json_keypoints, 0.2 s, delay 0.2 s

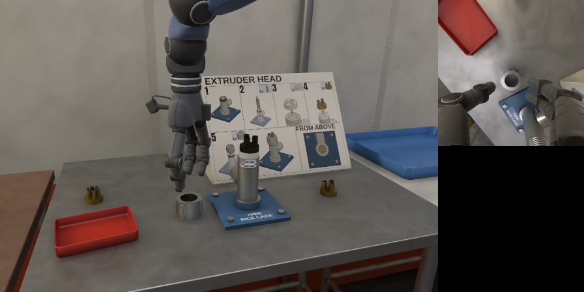R 825 48 101, 1 1 -100, 65 -76 0, 61, tips 0 -43 176, 15 41 178, -15 42 178. Camera 208 360 401, 80 -51 -33, -53 -85 1
{"arm": {"points": [824.0, 47.0, 220.7, 798.4, 78.7, 100.7, 851.4, 17.0, 100.7], "thumb": [0.0, -42.5, 176.3], "index": [15.2, 41.0, 178.3], "middle": [-15.2, 41.8, 178.1]}}

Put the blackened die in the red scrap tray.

{"arm": {"points": [817.2, 26.0, 311.8, 796.4, 62.6, 192.1, 838.0, -8.7, 191.6], "thumb": [0.0, -43.0, 176.3], "index": [15.2, 42.0, 178.4], "middle": [-15.2, 42.3, 178.1]}}
